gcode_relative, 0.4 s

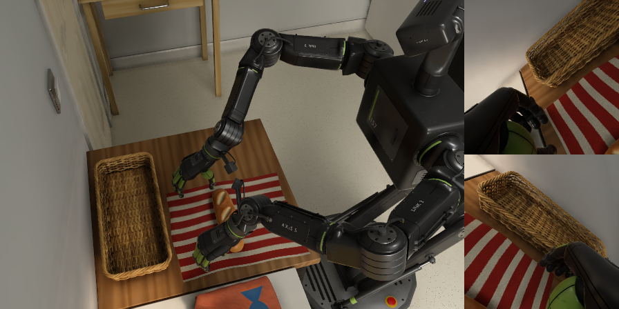R 617 -69 78, -1 3 -100, 100 2 0, 76, tips 15 1 124, 21 92 126, 4 92 126, -13 92 121, -26 90 109. L 613 155 85, -1 1 -100, -100 1 1, 31, tips 15 -24 124, 21 -69 125, 4 -69 125, -12 -70 122, -27 -72 109. Base. Camera 706 713 1156, -16 -63 -76, -97 24 0

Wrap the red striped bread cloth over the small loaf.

T1 G91 G1 X24.8 Y-30.5 Z-1.7 A-1.7 B0.2 C-0.5 S76.7
T2 G91 G1 X29.8 Y-23.8 Z-7.3 A0.0 B0.0 C0.0 S30.4
